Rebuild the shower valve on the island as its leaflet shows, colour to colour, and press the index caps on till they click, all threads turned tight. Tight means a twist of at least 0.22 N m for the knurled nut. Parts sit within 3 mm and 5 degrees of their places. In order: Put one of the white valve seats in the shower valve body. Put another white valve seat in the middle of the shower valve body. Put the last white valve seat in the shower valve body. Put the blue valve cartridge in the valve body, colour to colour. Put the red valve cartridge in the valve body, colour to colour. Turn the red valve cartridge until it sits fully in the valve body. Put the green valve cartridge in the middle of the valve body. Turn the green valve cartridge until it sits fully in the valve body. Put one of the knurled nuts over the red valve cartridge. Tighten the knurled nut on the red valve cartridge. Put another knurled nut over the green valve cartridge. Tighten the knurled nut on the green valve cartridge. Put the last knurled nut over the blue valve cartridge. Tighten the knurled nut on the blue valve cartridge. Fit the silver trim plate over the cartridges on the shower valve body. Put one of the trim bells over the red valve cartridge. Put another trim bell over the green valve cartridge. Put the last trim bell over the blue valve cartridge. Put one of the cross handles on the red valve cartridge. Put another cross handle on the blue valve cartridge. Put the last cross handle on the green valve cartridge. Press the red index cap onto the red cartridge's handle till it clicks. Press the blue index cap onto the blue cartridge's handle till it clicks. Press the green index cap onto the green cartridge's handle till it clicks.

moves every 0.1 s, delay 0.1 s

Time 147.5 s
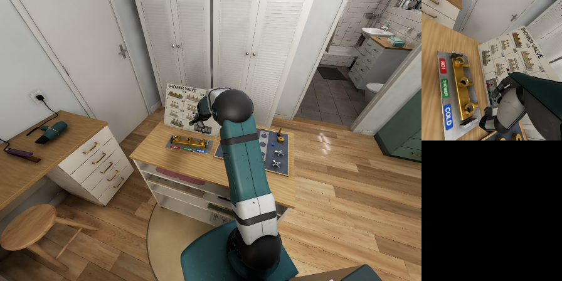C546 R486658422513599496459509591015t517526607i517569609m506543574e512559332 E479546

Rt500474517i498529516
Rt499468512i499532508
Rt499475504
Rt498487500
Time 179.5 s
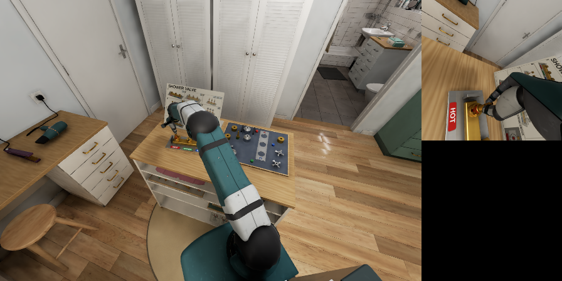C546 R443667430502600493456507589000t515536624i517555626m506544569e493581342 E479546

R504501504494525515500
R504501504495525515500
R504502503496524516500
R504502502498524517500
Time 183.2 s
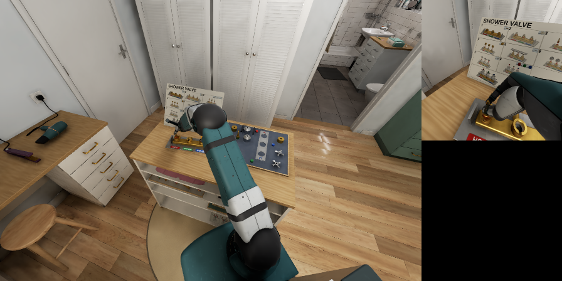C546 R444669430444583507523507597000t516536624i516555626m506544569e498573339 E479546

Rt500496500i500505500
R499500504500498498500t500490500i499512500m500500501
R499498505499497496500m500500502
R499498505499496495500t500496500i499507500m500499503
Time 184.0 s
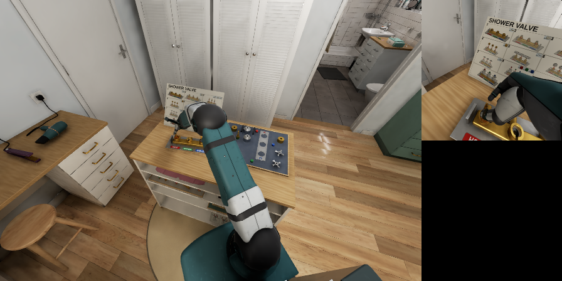C546 R444667431450586503518507598013t515527624i516567626m506543574e498574339 E479546

Rm500500501
hold
R500502503
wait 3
R503491503500500499500t500503499i500497499
R510482503t500504499i500496499m500500498
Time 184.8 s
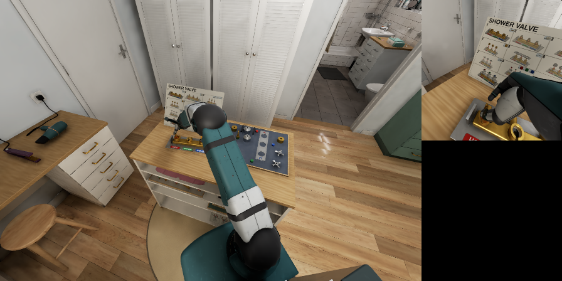C546 R445666431450587503518507598012t515528624i516566625m506543574e498573339 E479546

R529486504499502497500t500502500i500498500m500501500
R547495506499503496500t500502500i500498500m500500498
R557501507499504495500m500500497
R561503506499504495500t499498500i499501500m500500501
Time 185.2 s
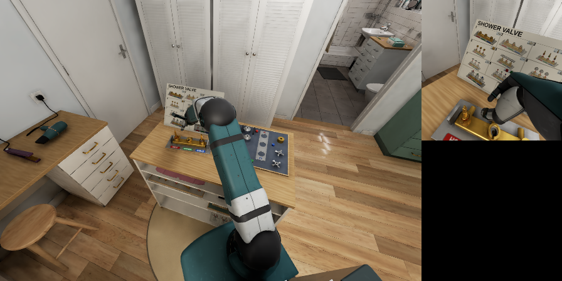C546 R467662433456590505524506597008t516531624i516563625m506543571e506567337 E479546

R561503506499504494500
R561503506499505494500
R561503507498505495500
R562503507498505494500
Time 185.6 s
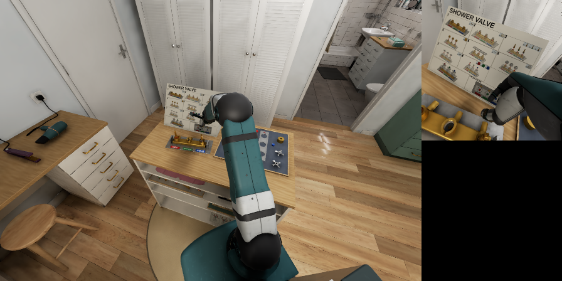C546 R491663435462592506530506595011t515528624i515565625m506543574e517564338 E479546

R561503506498505494500
R560503506498505495500
R560503506498505495500
R560503507497505495500
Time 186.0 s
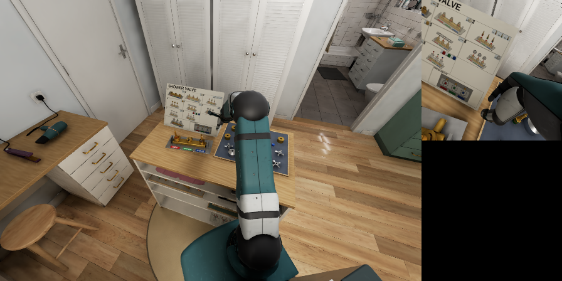C546 R518663437470595506537506593011t515528624i515565625m506543574e527563339 E479546

R558503507497505495500
R553503506498504495500
R541503505498503496500
R528502504498503497500
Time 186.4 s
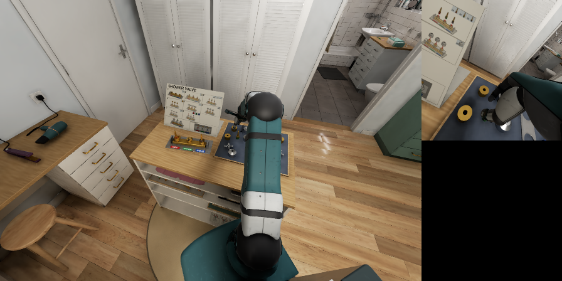C546 R542664438475597504543507590011t515528624i515565625m506543574e536565340 E479546

R513502504
R501502503
hold
hold
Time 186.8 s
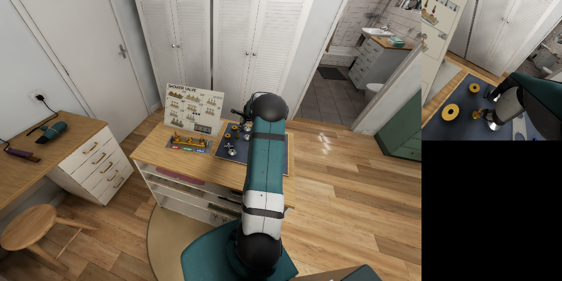C546 R547664438476597504544507590011t515528624i515565625m506543574e538566340 E479546

hold
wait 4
R492501503
R490501504
R490502504
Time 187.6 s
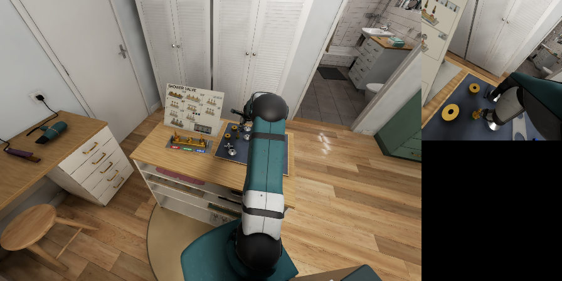C546 R546664439476597504544507590011t515528624i515565625m506543574e538566340 E479546

hold
hold
hold
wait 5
R492504503498496496500
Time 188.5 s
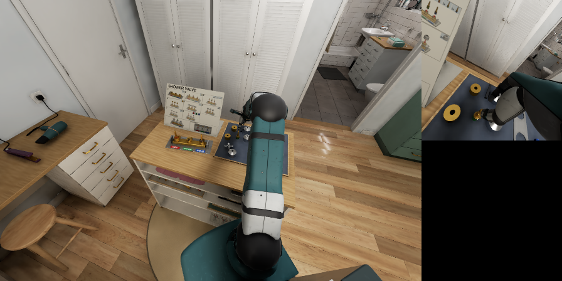C546 R546664439476597504544507590011t515528624i515565625m506543574e538566340 E479546

R491508503497491494500
R491517504497489493500
R492525504498490493500
R493525503499494495500
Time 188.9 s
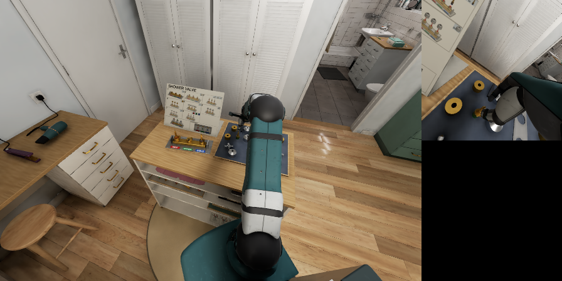C546 R545672439486599497529507595011t515528624i515565625m506543574e537570343 E479546

R494520503
R494512502
hold
hold
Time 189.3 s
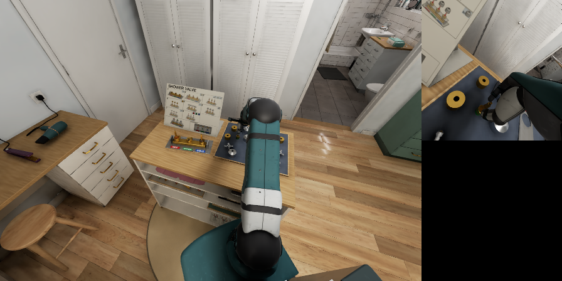C546 R545676438486599497529507596011t515528624i515565625m506543574e537573345 E479546

hold
Rt500504500i500496500
hold
Ri500496500
Rt500503500i500495500
